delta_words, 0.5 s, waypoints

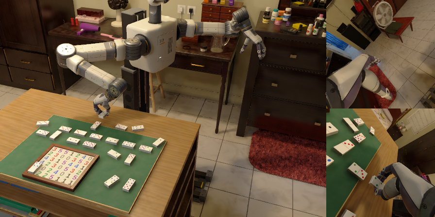R -303 937 1378, 3 98 19, -94 -3 33, 24, tips 15 24 124, 23 64 125, 6 63 126, -9 41 57, -21 40 52. L 507 704 1638, 0 100 0, -80 0 60, 96, tips 15 12 123, 21 -106 124, 4 -106 125, -13 -107 122, -28 -104 102. Base. Camera 1814, 1 55 84, 100 -2 0

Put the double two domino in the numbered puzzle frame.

R left 51 up 21 near 115 tipaway 1 ccw 26 tipleft 4 close 14t500513497i500495499m500492497r499503498l500500500 L right 0 B500500500
